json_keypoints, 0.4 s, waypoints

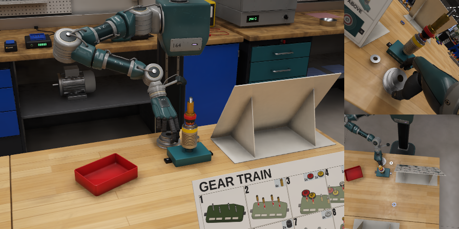R 427 -125 900, 1 0 -100, 97 24 1, 76, tips 15 2 124, 24 92 126, 6 94 125, -10 41 63, -22 40 56. Base. Camera 1737 -421 1583, -89 21 -41, 22 97 1
{"arm": {"points": [425.3, -124.8, 1019.6, 380.2, -136.4, 899.1, 473.3, -113.6, 900.1], "thumb": [14.8, 1.8, 124.4], "index": [24.0, 91.5, 125.5], "middle": [6.0, 93.9, 125.4], "ring": [-9.8, 40.9, 63.2], "little": [-22.0, 39.7, 55.9]}, "base": [0.0, 0.0, 0.000]}

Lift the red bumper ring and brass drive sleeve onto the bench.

{"arm": {"points": [426.8, -124.1, 1052.3, 385.2, -134.8, 931.9, 471.2, -113.8, 932.8], "thumb": [14.8, 7.8, 124.4], "index": [23.9, 86.3, 125.6], "middle": [6.0, 87.3, 125.4], "ring": [-9.8, 39.9, 66.3], "little": [-20.9, 38.6, 59.3]}}
